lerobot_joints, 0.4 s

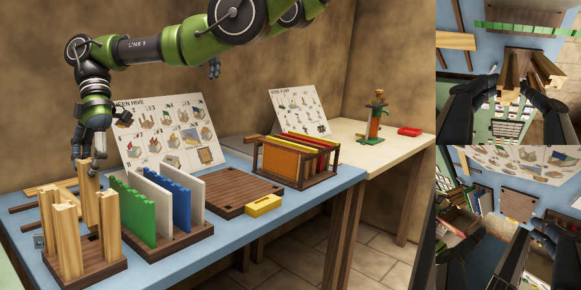R joints 17 49 40 70 -112 100, 658 -237 369, -27 50 -82, -14 -86 -48, 75, tips 0 -46 146, 12 46 147, -12 46 147. L joints 6 38 44 -28 -111 -27, 634 352 198, 11 18 -98, -93 38 -3, 27, tips 0 22 145, 12 -22 146, -12 -22 146. Torso joints 815. Base. Camera 114 828 455, 40 -87 -29, -90 -43 3
{"right_j1.pos": 16.8, "right_j2.pos": 49.5, "right_j3.pos": 40.0, "right_j4.pos": 69.5, "right_j5.pos": -112.4, "right_j6.pos": 99.7, "right_grip.pos": 59, "right_thumb_x.pos": 0.0, "right_thumb_y.pos": -46.5, "right_thumb_z.pos": 145.9, "right_index_x.pos": 11.5, "right_index_y.pos": 45.5, "right_index_z.pos": 146.9, "right_middle_x.pos": -11.5, "right_middle_y.pos": 45.5, "right_middle_z.pos": 146.9, "left_j1.pos": 6.3, "left_j2.pos": 37.9, "left_j3.pos": 44.5, "left_j4.pos": -27.6, "left_j5.pos": -110.9, "left_j6.pos": -27.2, "left_grip.pos": 21, "left_thumb_x.pos": 0.0, "left_thumb_y.pos": 22.2, "left_thumb_z.pos": 144.9, "left_index_x.pos": 11.5, "left_index_y.pos": -21.5, "left_index_z.pos": 146.4, "left_middle_x.pos": -11.5, "left_middle_y.pos": -21.5, "left_middle_z.pos": 146.4, "t1.pos": 814.9, "forward.pos": 0.0, "left.pos": 0.0, "turn_left.pos": 0.0}

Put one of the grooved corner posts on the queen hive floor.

{"right_j1.pos": 16.8, "right_j2.pos": 49.4, "right_j3.pos": 40.3, "right_j4.pos": 69.6, "right_j5.pos": -112.5, "right_j6.pos": 99.9, "right_grip.pos": 60, "right_thumb_x.pos": 0.0, "right_thumb_y.pos": -46.7, "right_thumb_z.pos": 145.9, "right_index_x.pos": 11.5, "right_index_y.pos": 46.2, "right_index_z.pos": 146.9, "right_middle_x.pos": -11.5, "right_middle_y.pos": 46.2, "right_middle_z.pos": 146.9, "left_j1.pos": 6.2, "left_j2.pos": 34.8, "left_j3.pos": 51.0, "left_j4.pos": -26.0, "left_j5.pos": -111.4, "left_j6.pos": -25.7, "left_grip.pos": 10, "left_thumb_x.pos": 0.0, "left_thumb_y.pos": 7.5, "left_thumb_z.pos": 140.0, "left_index_x.pos": 11.5, "left_index_y.pos": -9.6, "left_index_z.pos": 142.7, "left_middle_x.pos": -11.5, "left_middle_y.pos": -9.6, "left_middle_z.pos": 142.7, "t1.pos": 814.9, "forward.pos": 0.0, "left.pos": 0.0, "turn_left.pos": 0.0}
